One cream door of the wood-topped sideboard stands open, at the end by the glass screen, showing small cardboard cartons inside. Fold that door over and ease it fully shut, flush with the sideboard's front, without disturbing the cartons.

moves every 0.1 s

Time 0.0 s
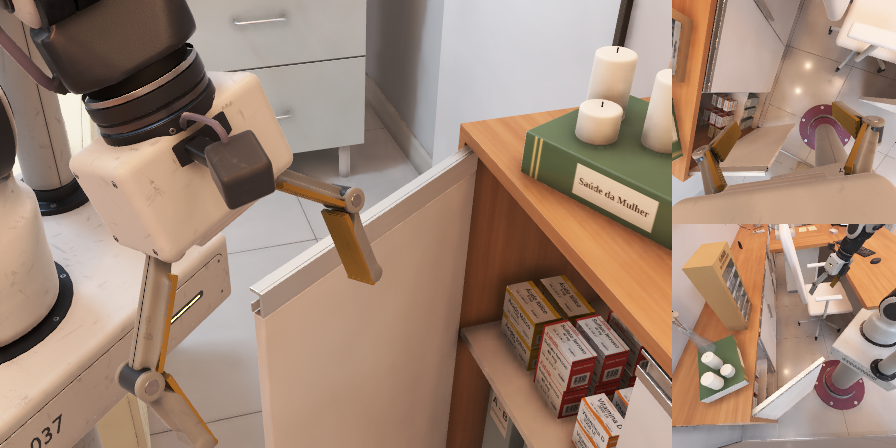C535 R492586339535594496435521427144

R500500500500500500460
R502498502499499499460
R506494505498497497460
R514486512496494494500
R522479518493491491460
R528474527492489489460
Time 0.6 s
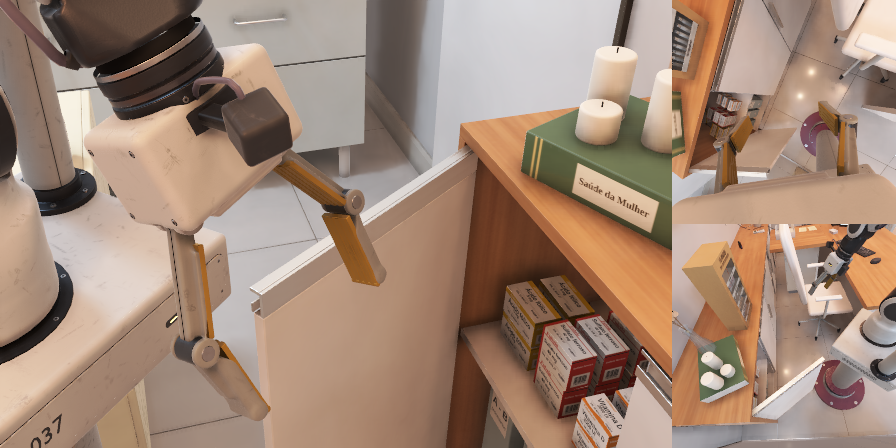C535 R496581343540591494441521422103

R532472534492487487460
R534472541493484486460
R535473547494483486460
R533477553495482488460
R531482558496482489460
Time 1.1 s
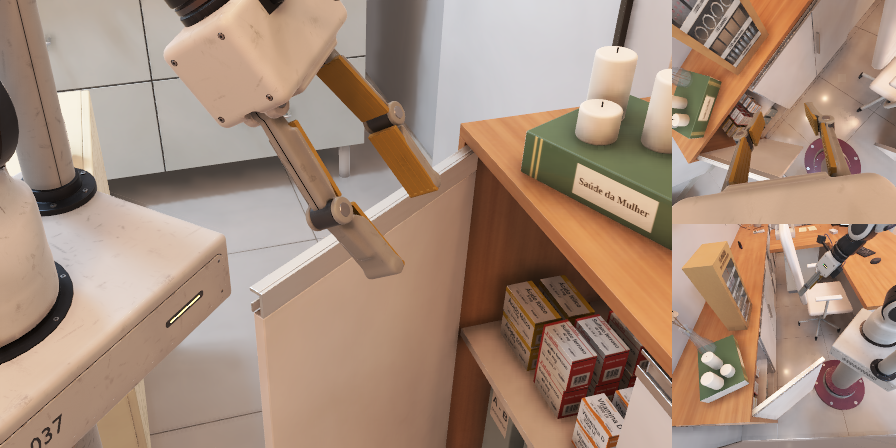C535 R511570361558581495465520408063

R527487561498482491460
R524492564499482492460
R519497566499482493460
R515501567499482494477
R510505568499483496500
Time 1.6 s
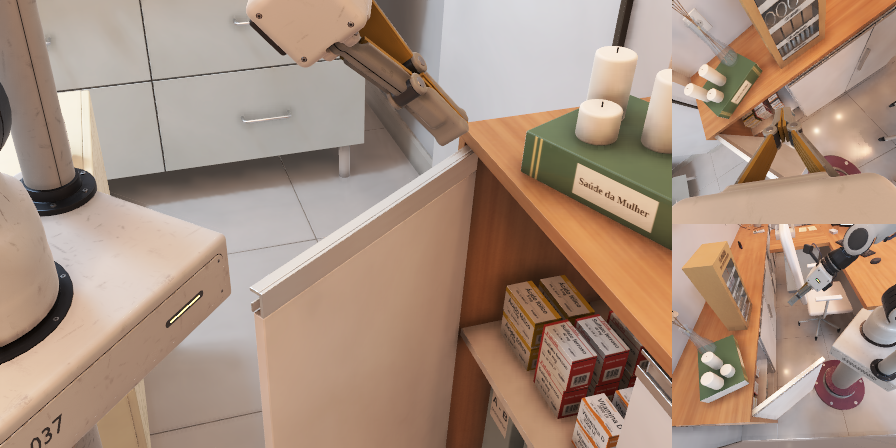C535 R521567388567574509493518402000

R506508569499483497500
R501512568498484498500
R497515565498485498500
R494518562498486499500
R490521562497486500500
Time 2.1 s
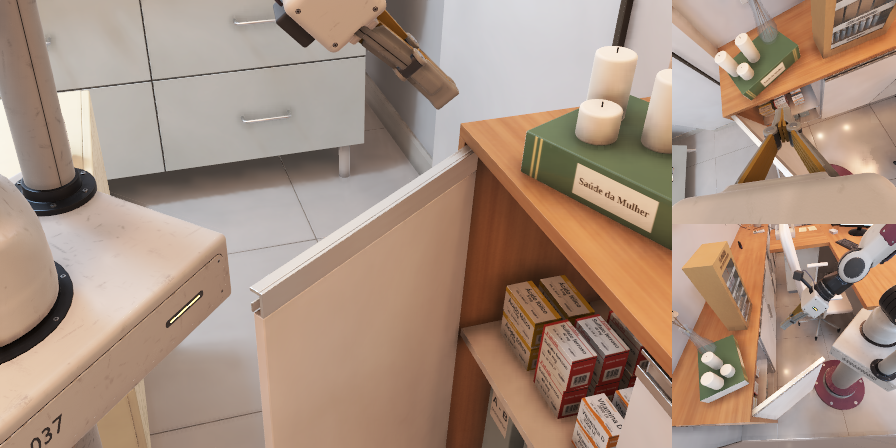C535 R522574416566572522517514402000

R487524561497485500500
R483528559496485500500
R480532556495486500500
R477537552494487501500
R475541547493487501500
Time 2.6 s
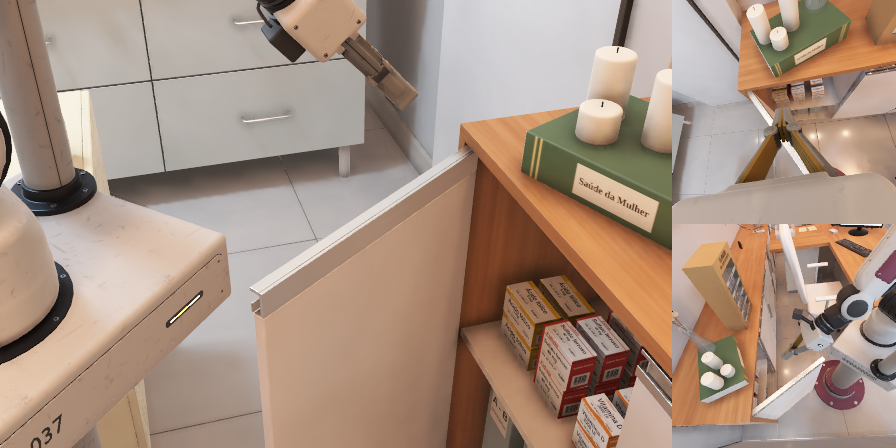C535 R515588441560574529537507407000

R474544542492487501500
R473548536492488500500
R473552529491489500500
R473556522490490500500
R475558515488490499500
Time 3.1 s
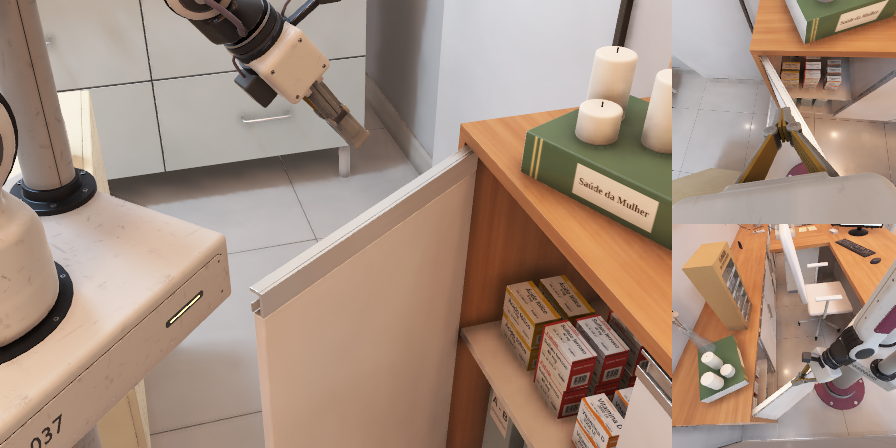C535 R503610456555578528552494415000

R479560508488491499500
R483561501487493498500
R488557497488495497500
R492550494489496496500
R496540493492496496500
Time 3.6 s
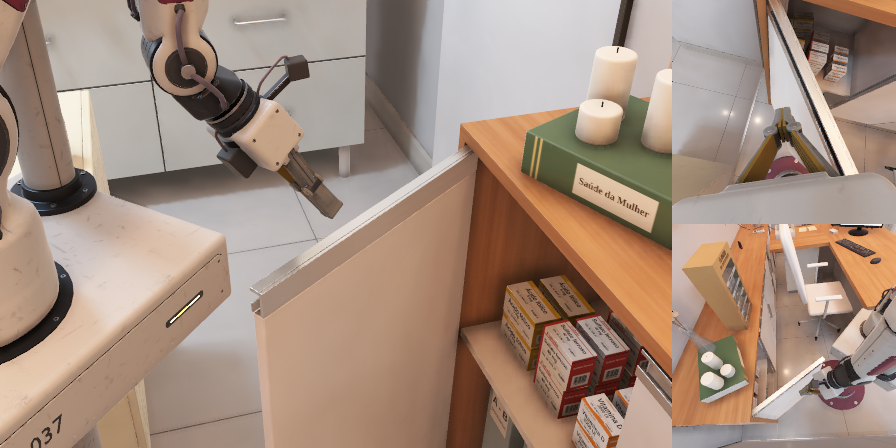C535 R496636457556581519560476423000

R498529493494497497500
R499518495
R500509497498499499500
hold
hold
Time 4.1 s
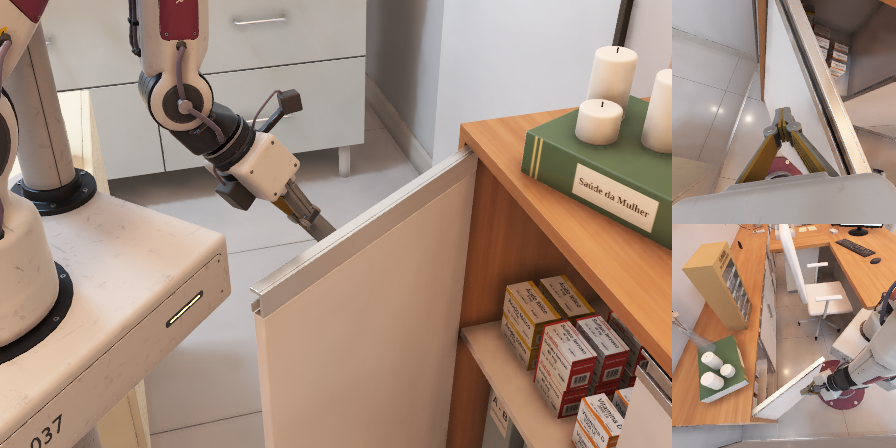C535 R496644455558580516561470427000

hold
R503500498
R506500495
R510500491
R512500489
R513500488
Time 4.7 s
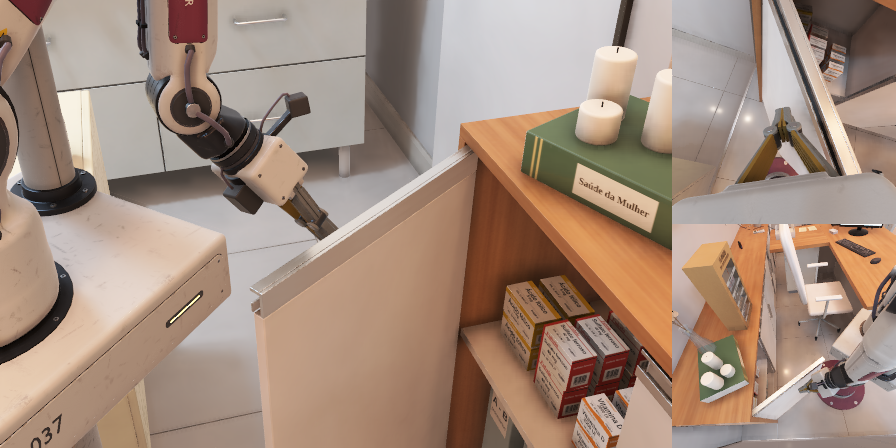C535 R499644453558580516561470427000

R514499487500501500500
R513499487
R513499488
R515500486500502500500
R518500483
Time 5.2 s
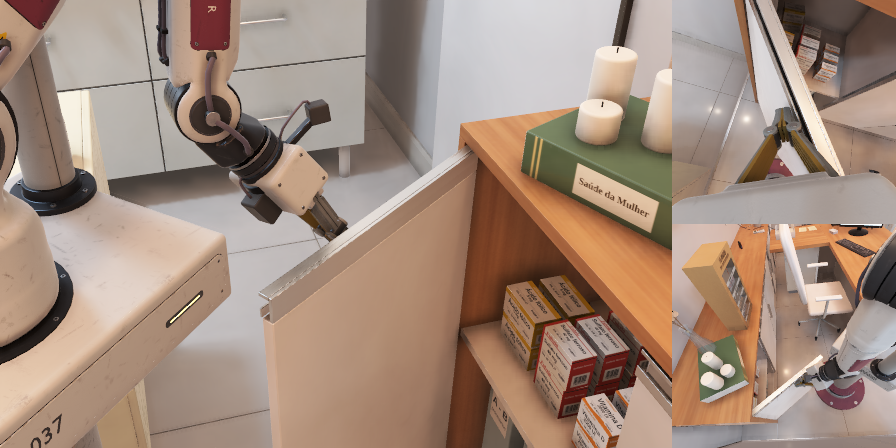C535 R505644447558580515560470426000

R520500479500503499500
R522499477
R524500475500502499500
R526500474500502500500
R527500474500502499500
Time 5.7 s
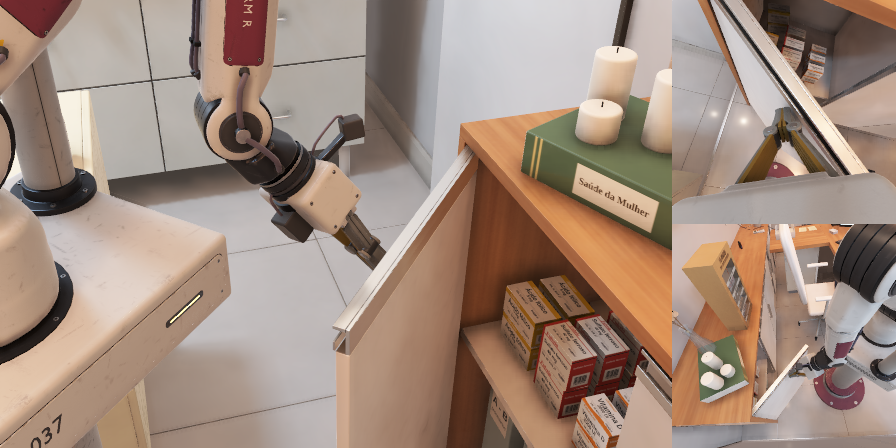C535 R515644437559580513558470424000

R528500474500502499500
R529500474
R531500473500501499500
R533500473500501499500
R535500474501501498500
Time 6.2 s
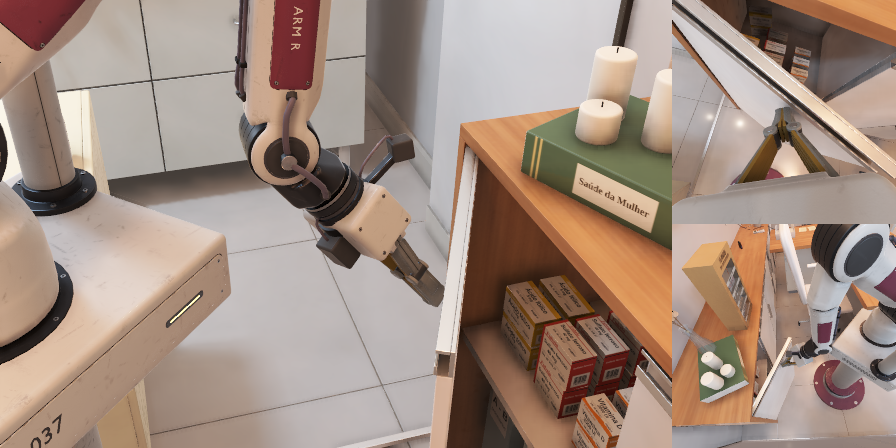C535 R529644425560579512556469423000

R535500476
R534500478
R533499481500500499500
R531499483500500498500
R528500486
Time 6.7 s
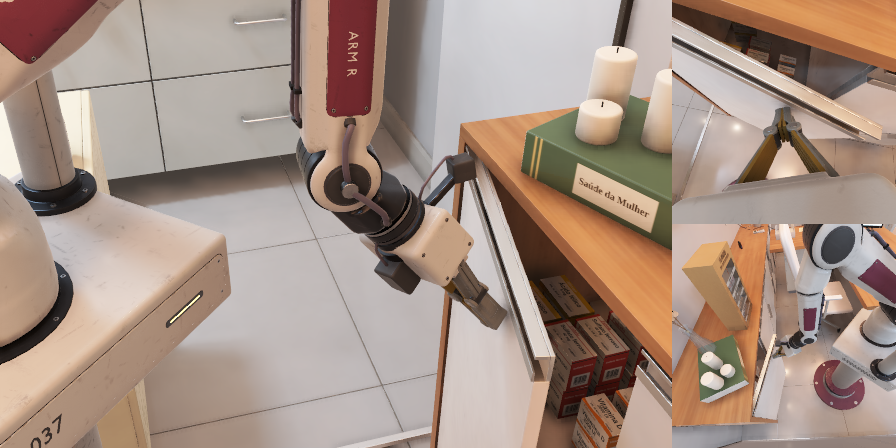C535 R544644415562578513555469423000

R526500488500500498500
R524500490
R522500491500499499500
R519500493
R516500494500499499500
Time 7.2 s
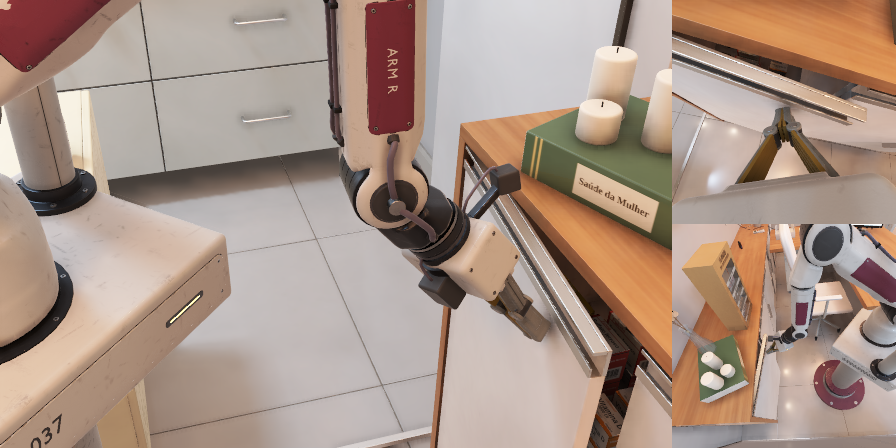C535 R555644411563577513555468423000

R514499495
R512500496
R511500497
R510500498500499499500
R509500498
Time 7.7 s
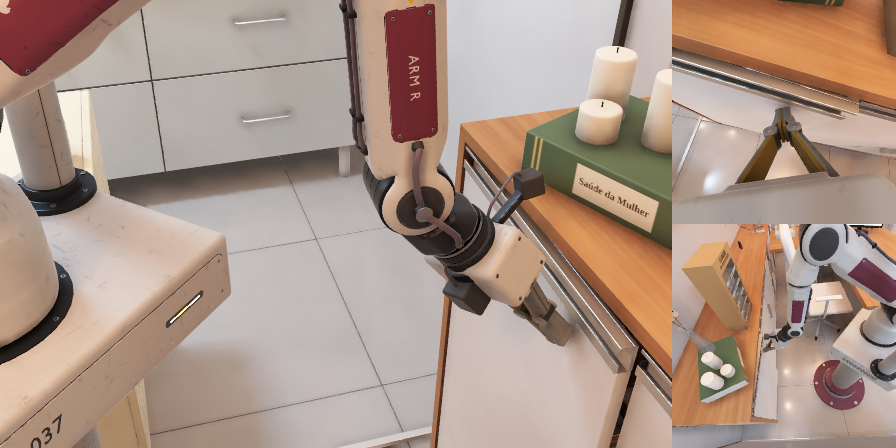C535 R560644409564576514556467424000

R508500498
R507500498
R506500499
hold
R502500500
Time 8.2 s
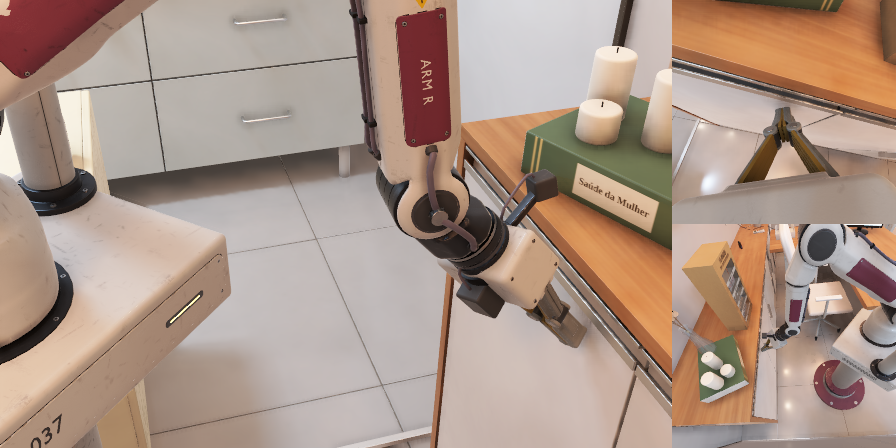C535 R563644408564576514556467424000

hold
hold
R494497498
R487494496500500501500
R475488493500500502500
R465483490500500504540
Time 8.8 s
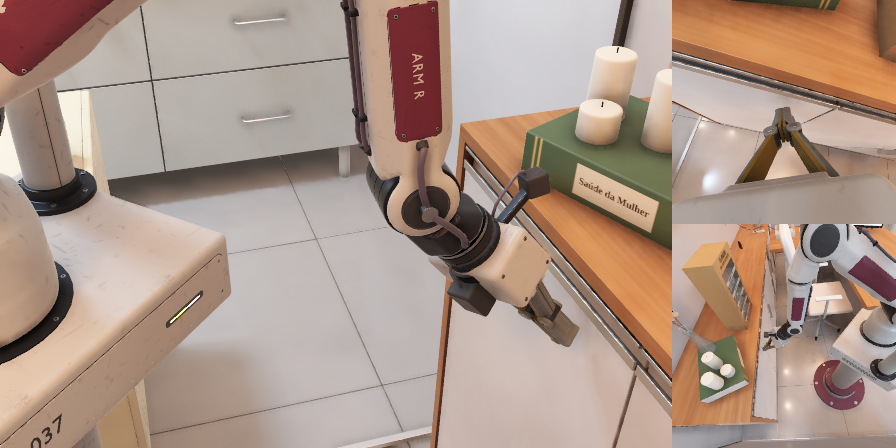C535 R559642407563576514556468424000

R457479488499500504540
R453477487499500505540
R453477487499500505540
R456479487499500505540
R466484490499500504540
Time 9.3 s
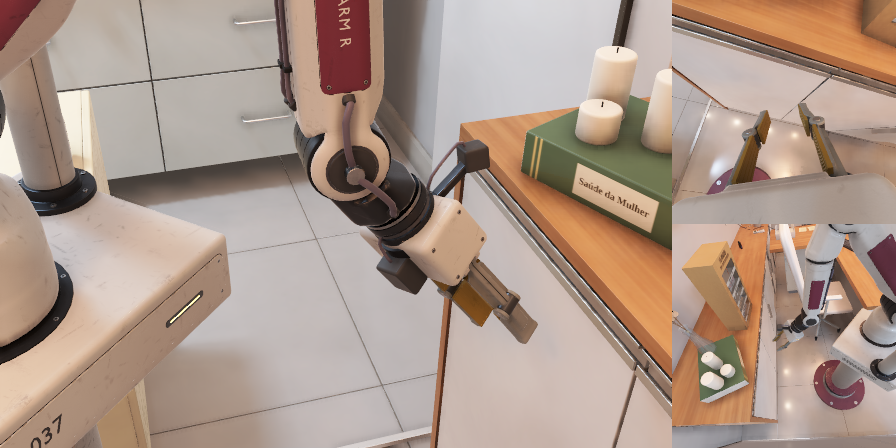C535 R539632401558580513558470424051

R477489494499500503540
R488494497500500502540
R495497499500500501540
R499500499500500500539
hold
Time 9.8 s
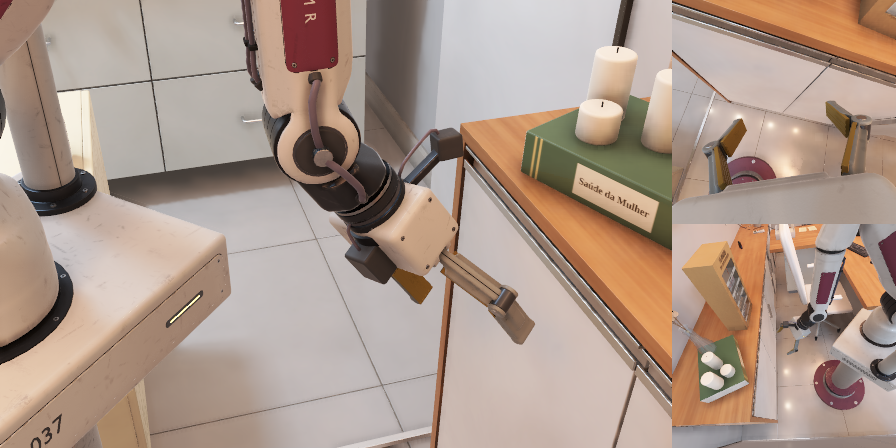C535 R533629400556582513559471424143

R500501500
hold
hold
hold
hold
